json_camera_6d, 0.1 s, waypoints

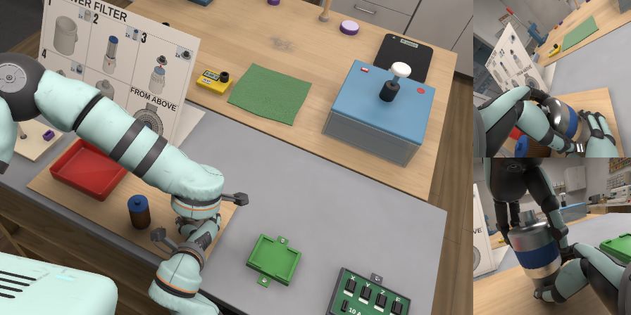R -95 127 845, -43 -30 85, 89 -29 35, 44, tips 13 10 104, 19 67 105, 4 68 105. L -90 83 796, -9 62 78, 27 77 -58, 72, tips 13 3 104, 18 -81 105, 3 -81 106. Base. Camera 778, 10 -62 -78
{"right": {"position": [-0.095, 0.127, 0.845], "rotation": [-0.148, -0.909, -0.390, 0.892, -0.293, 0.345], "gripper": 0.044, "thumb": [0.013, 0.010, 0.104], "index": [0.019, 0.067, 0.105], "middle": [0.004, 0.068, 0.105]}, "left": {"position": [-0.090, 0.083, 0.796], "rotation": [0.957, -0.162, 0.239, 0.274, 0.768, -0.578], "gripper": 0.072, "thumb": [0.013, 0.003, 0.104], "index": [0.018, -0.081, 0.105], "middle": [0.003, -0.081, 0.106]}, "base": [0.000, 0.000, 0.000]}

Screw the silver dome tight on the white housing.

{"right": {"position": [-0.095, 0.128, 0.848], "rotation": [-0.154, -0.910, -0.384, 0.892, -0.296, 0.343], "gripper": 0.030, "thumb": [0.013, 0.044, 0.095], "index": [0.017, 0.045, 0.100], "middle": [0.004, 0.057, 0.102]}, "left": {"position": [-0.091, 0.084, 0.796], "rotation": [0.731, -0.489, 0.476, 0.676, 0.614, -0.408], "gripper": 0.071, "thumb": [0.013, 0.003, 0.104], "index": [0.018, -0.082, 0.105], "middle": [0.003, -0.081, 0.106]}, "base": [0.000, 0.000, 0.000]}
